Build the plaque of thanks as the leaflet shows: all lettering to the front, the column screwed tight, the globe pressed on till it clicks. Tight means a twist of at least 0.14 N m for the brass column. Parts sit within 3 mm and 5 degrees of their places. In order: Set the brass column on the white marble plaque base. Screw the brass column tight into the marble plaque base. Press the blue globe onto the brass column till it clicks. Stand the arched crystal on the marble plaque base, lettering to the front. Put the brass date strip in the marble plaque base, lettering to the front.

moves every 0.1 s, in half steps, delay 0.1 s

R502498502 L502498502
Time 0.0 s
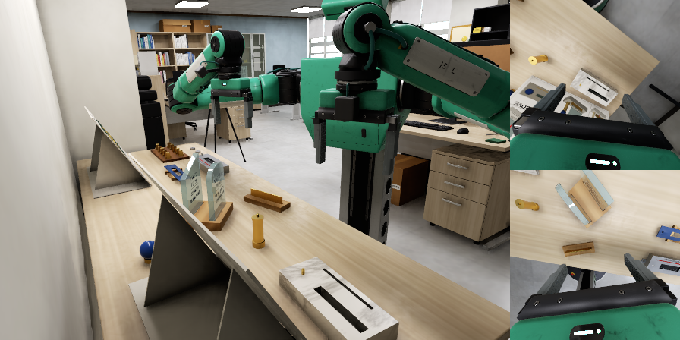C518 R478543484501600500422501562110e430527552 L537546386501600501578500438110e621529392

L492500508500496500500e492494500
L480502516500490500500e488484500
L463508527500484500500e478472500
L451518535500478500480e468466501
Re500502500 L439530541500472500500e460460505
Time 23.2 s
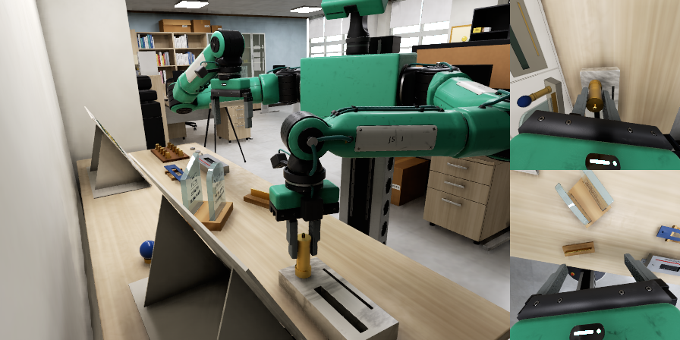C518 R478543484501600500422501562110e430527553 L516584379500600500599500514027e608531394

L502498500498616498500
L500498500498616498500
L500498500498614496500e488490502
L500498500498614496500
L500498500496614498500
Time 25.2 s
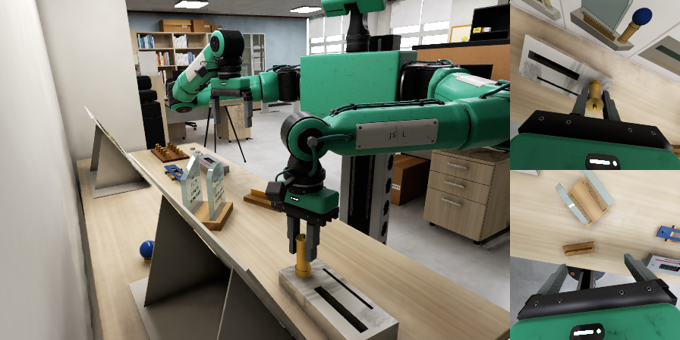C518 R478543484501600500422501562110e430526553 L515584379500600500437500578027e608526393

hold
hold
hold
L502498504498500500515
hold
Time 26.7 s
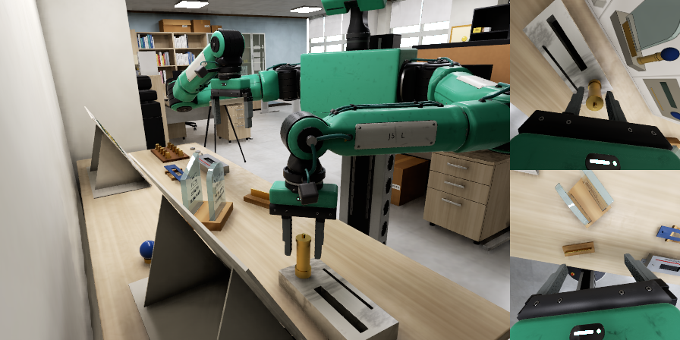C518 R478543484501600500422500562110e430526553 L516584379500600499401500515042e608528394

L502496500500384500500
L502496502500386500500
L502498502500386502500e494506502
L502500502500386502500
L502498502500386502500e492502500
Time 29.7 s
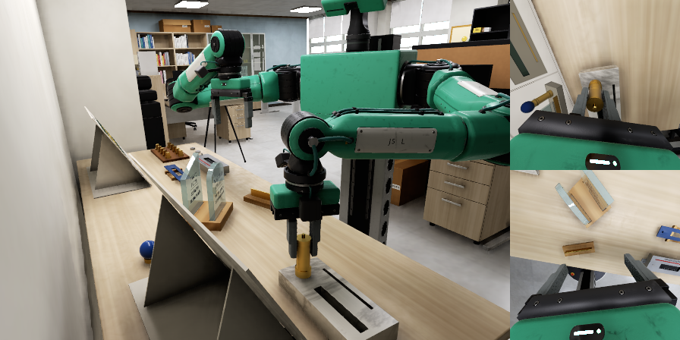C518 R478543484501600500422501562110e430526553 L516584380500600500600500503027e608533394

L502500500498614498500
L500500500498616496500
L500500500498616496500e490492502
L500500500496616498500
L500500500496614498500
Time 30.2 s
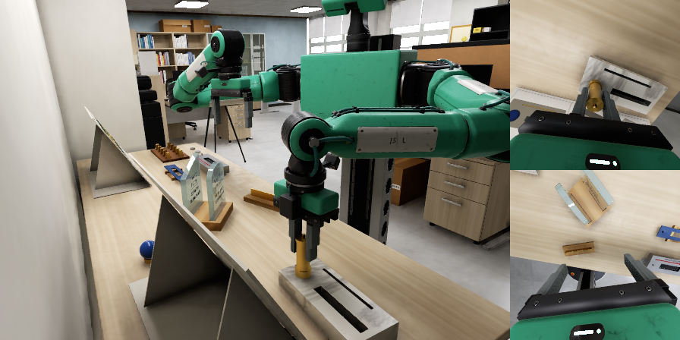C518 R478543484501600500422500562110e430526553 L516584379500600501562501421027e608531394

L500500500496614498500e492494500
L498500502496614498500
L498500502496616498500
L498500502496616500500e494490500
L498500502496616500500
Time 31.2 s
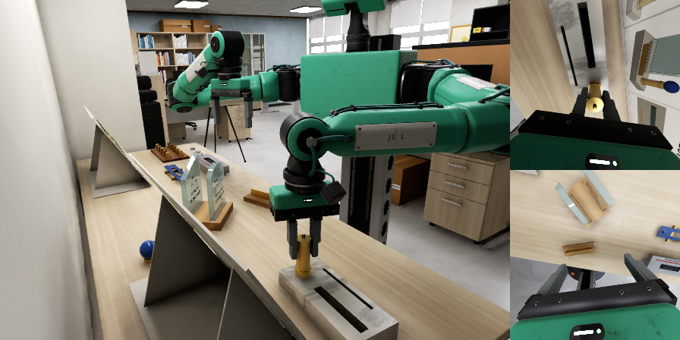C518 R478543484501600500422500562110e430526553 L516584379501600499400501495027e607528394

L500500506500616500500
L500500506500616500500e494496500
L502500506498614498500
L502500504498590498500
L502500504498546498500
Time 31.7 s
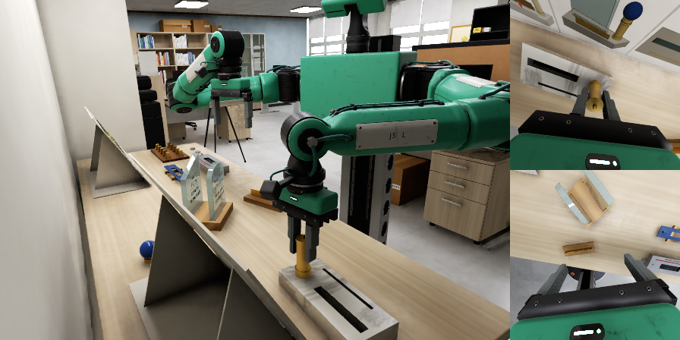C518 R478543484501600500422501562110e430527553 L515584379500600500445500584027e608527393

hold
hold
L502500504498500500515
hold
hold
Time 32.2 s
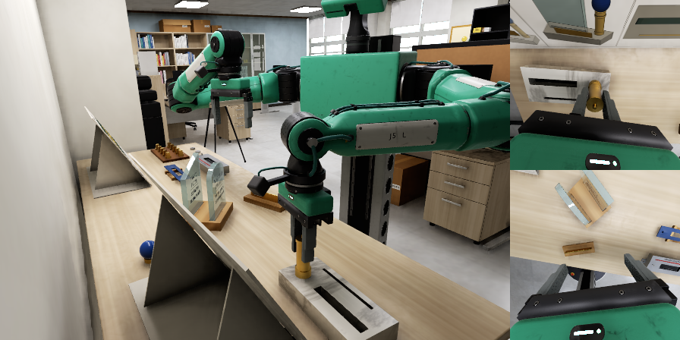C518 R478543484501600500422501562110e430527553 L515584379499600500464500593027e608527393

hold
L502496500500492500500
L502496500500456500500
L502498502500416500500e492502502
L502498502500394500500
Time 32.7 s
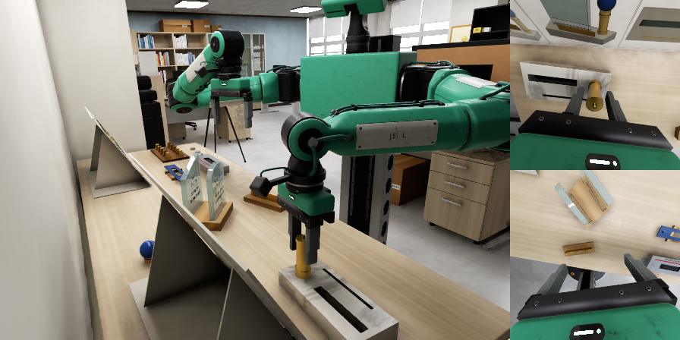C518 R478543484501600500422501562110e430527553 L516585379500600499452501588042e608527393

L502498502500390502500
L502500502500390502500e496508502
L502498502500390502500
L500498502500390502500e494502502
L502500502500392502500
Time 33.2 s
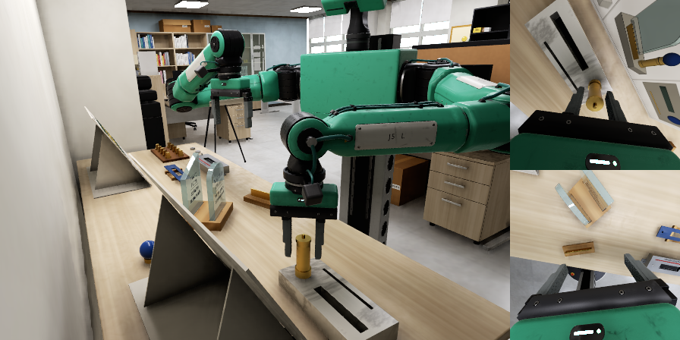C518 R478543484501600500422501562110e430526553 L516584379500600499400500509042e608528394

L502498500500392500500
L502498502502390500500e494506502
L500498502502390502500
L502498500500390502500
L502498502500390500500e494504502
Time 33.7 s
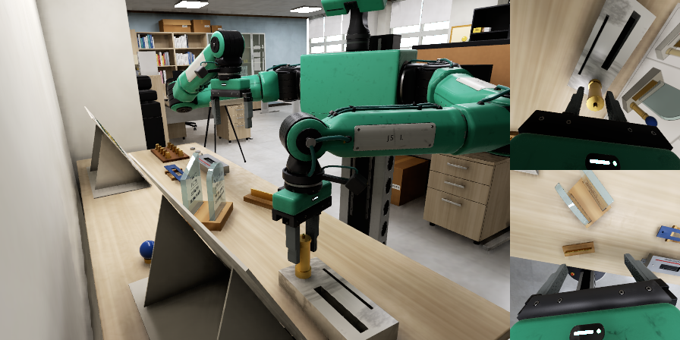C518 R478543484501600500422501562110e430526553 L515585379501600499438500422042e607529394

L502498502500392500500
L502496502500392502500
L502498502500390502500e498508502
L502500500500390502500
L500498500500390502500
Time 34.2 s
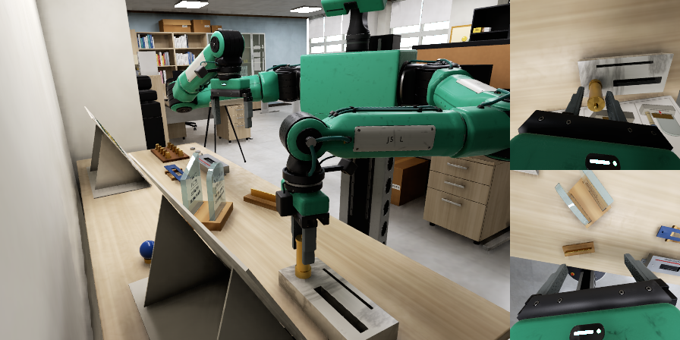C518 R478543484501600500422501562110e430526553 L516585380501600500532499405042e607531394

L502498502500390502500e494504500
L502498502502392502500
L502498502502392502500
L502498500500390502500
L502498502500390500500e492504502
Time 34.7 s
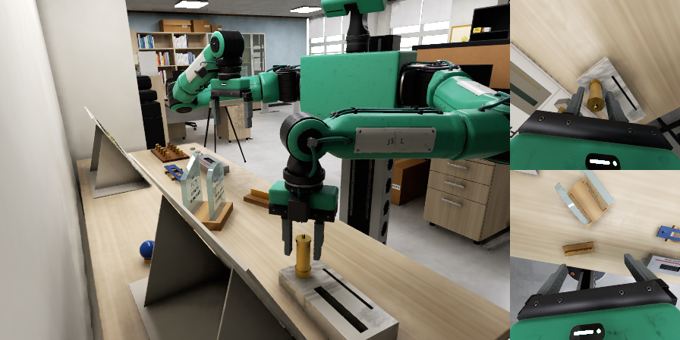C518 R478543484501600500422501562110e430526553 L516585379500600500597500475042e608533394

L502498502500398500500
L500498502500436502500
L502500502500476502500
L502498500500496500500
L502498500500500500460
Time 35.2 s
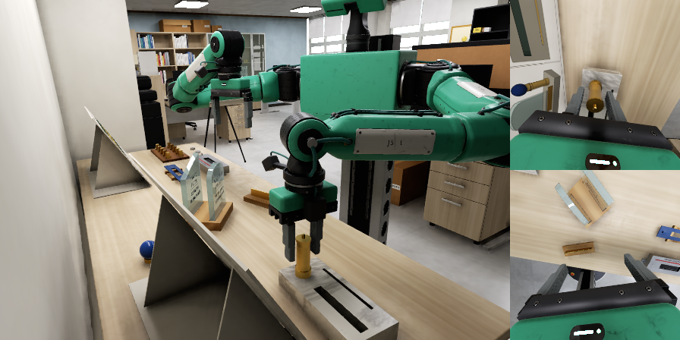C518 R478543484501600500422501562110e430526553 L516585379500600500591500542042e608534394

L502498502500500500460
L502496502500500500466
hold
L502498502500508500500
L502498502500546500500
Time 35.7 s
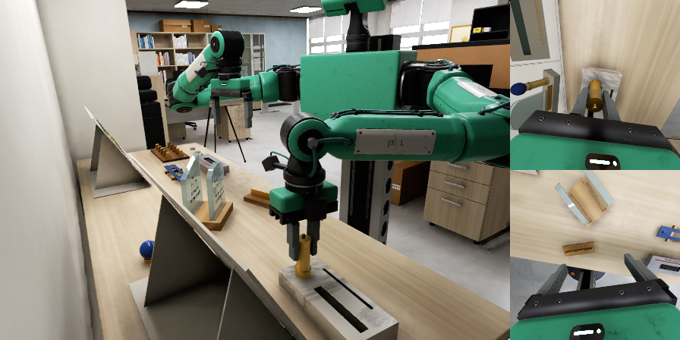C518 R478543484501600500422501562110e430526553 L516585379500600500590500543027e608534394

L502498502500586500500
L502498502498608498500e494490500
L500498502498612498500
L500498502500612498500
L500498502500612498500e492490500
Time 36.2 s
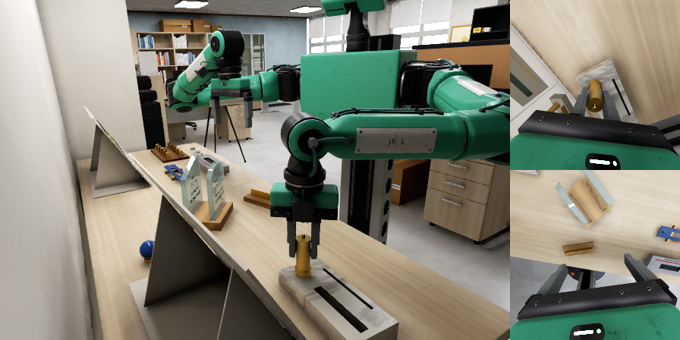C518 R478543484501600500422501562110e430526553 L516585379500600500596500472027e608533394

L500498502498612498500
L500498502498612498500
L500498502498612496500
L500498502496612498500e490490500
L500498502496612498500
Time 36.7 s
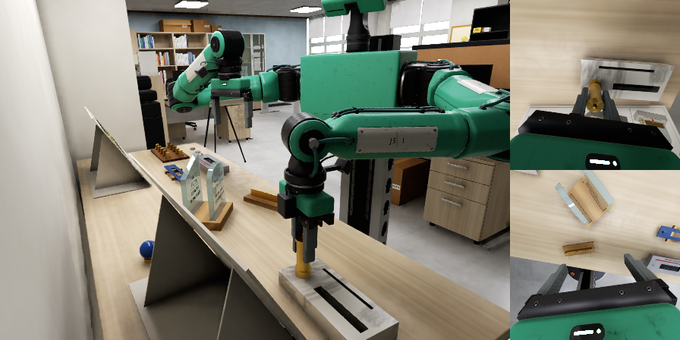C518 R478543484501600500422500562110e430526553 L516585379500600501527501404027e608531394

L500498502496612498500
L500498502496612498500
L498498502496612500500e494490500
L498498502498612500500
L498498504498612500500
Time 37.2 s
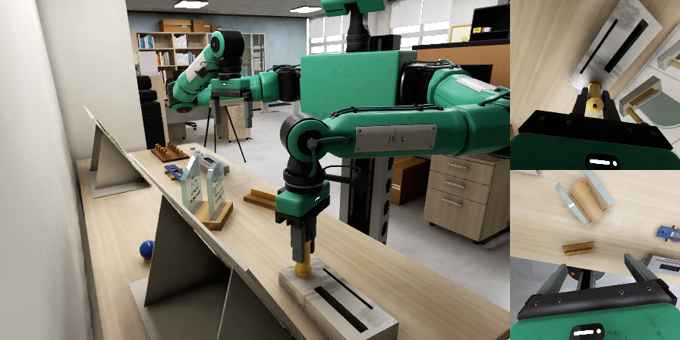C518 R478543484501600500422500562110e430526553 L516585379501600500432501426027e608529394

L500498504498614500500
L500498504498614500500e498494500
L500498504498612500500
L500498504498612500500
L500498504498612500500
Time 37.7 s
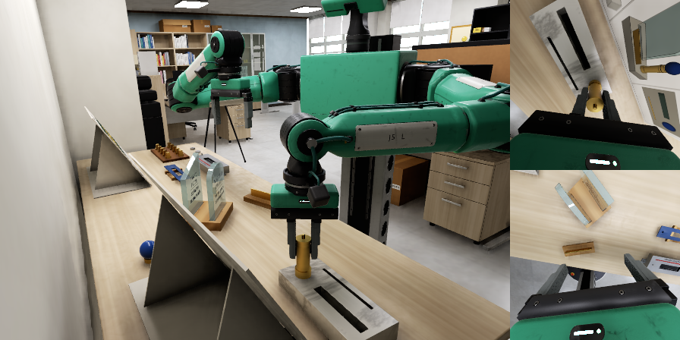C518 R478543484501600500422501562110e430526553 L516585379501600500402501519027e608528394

L500498504498608500500e494494500
L500498504498590500500
L502498504498570498500
L502498504500550500500
L500498502500536500500
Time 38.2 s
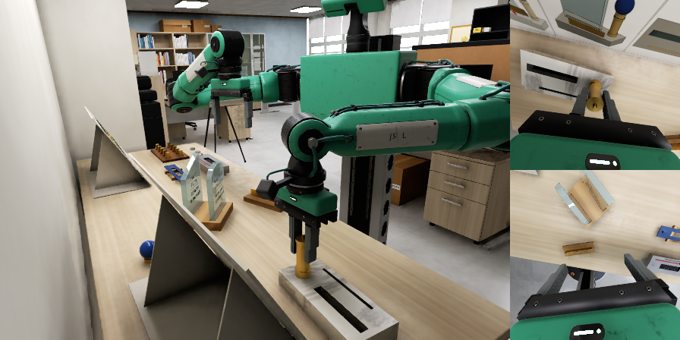C518 R478543484501600500422501562110e430526553 L516585379500600499449501586027e608527393

hold
L500498502500508500500
hold
hold
L500498502500502500515
hold
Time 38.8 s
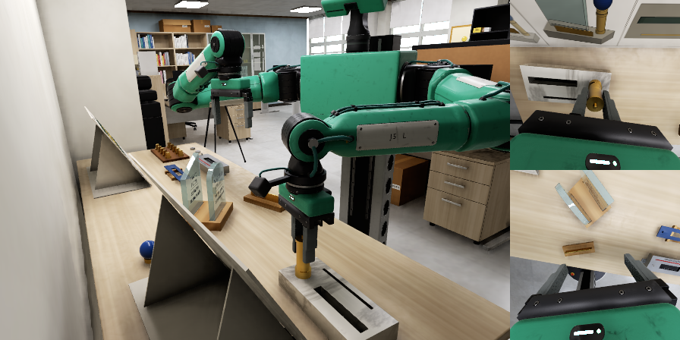C518 R478543484501600500422501562110e430526553 L516585379500600499462500593027e608527393

hold
hold
hold
hold
L502486502500500500514
L502472502
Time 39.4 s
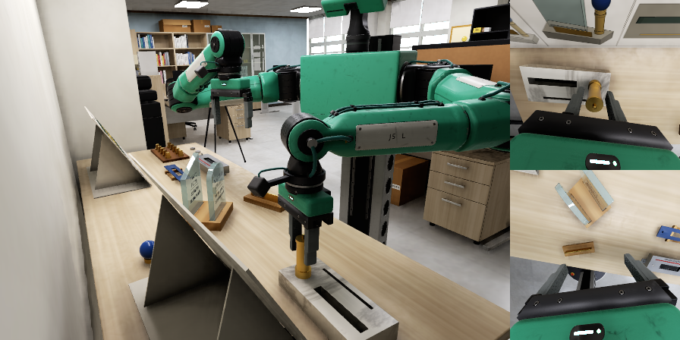C518 R478543484501600500422501562110e430526553 L516585379500600500463500593042e608527393

L502456502
L502450502
L502454502
L502466502
hold
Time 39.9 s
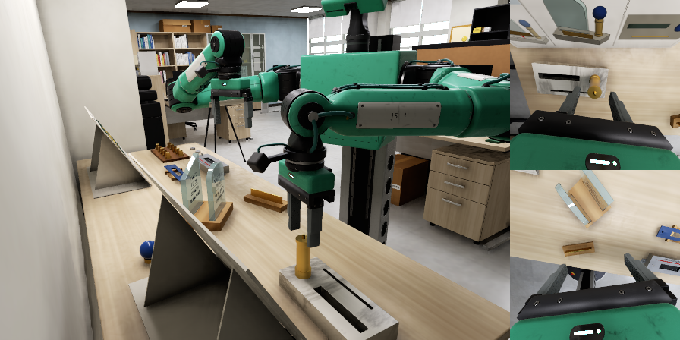C518 R478543484501600500422501562110e430526553 L516574379500600499463500593056e608523393

L502494502
L502498502
hold
R502498500500502500500 L504496502
R498496486502512498500e500486494 L512484506e504486498
R491496468506522496500e502466484 L524468511
R485502448508534492500e502458478 L542458519
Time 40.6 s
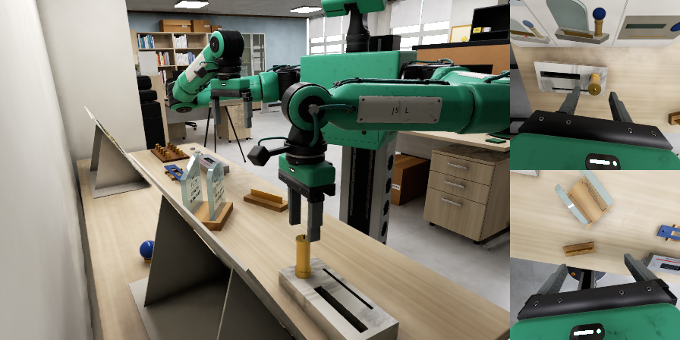C518 R478543483501600501424501565110e430525553 L516572380500600500463500593056e609521393

R479512434510546488486 L561458525
R472520423510554486500e507454470 L577458528e532494493
R470526413508558484476e509444468 L587458530e576488496
R464524409506560484500e511464462 L597464532e590484500
R464526411504560482465 L601468532
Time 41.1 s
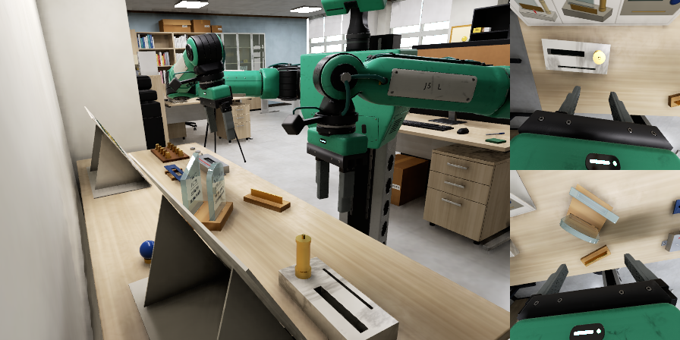C518 R471547464514599507456500590110e431513546 L532561386500600499463501593056e625517392

R460526409502560482500 L599472528
R458528409502560482481 L599476526
R456530409500560482500 L601482526
R454530409496560482500 L601486526
R450532413492560480500 L586492520
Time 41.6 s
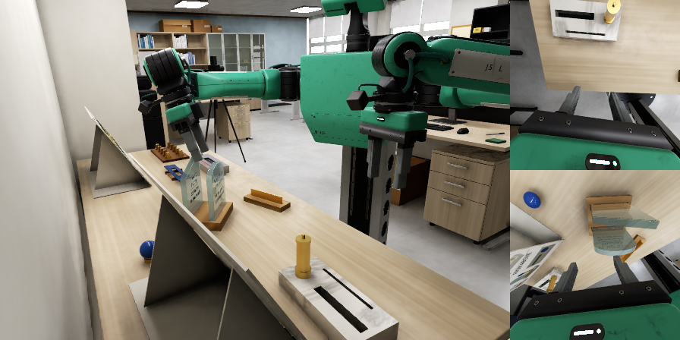C518 R461555440532595498509499600070e435517534 L558555393499600499463501593056e650516394

R448532415490562480500 L568498517
R442538417490562482500 L546504511
R442546421488562484500 L528508507
R443558431486562484500 L514506504
R447568443484560486500 Le498496500
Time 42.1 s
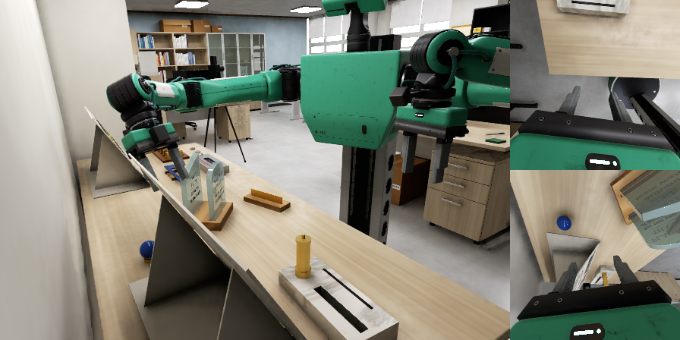C518 R447565418539587471560499580070e438525526 L574555396499600499463500593056e665517400

R457572459482556488500 L500498504
R469572475484552490500
R484564488486542494500
R492546496488530496500
R498528500494516498500
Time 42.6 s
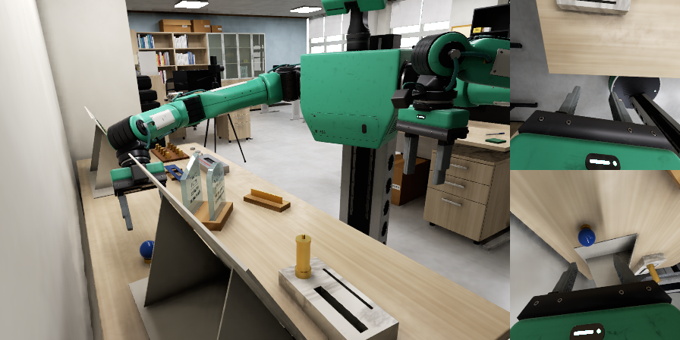C518 R437583407527579445590499543070e438537530 L574556397500600500463500593056e666516400

R500516502
hold
hold
R500498502
hold
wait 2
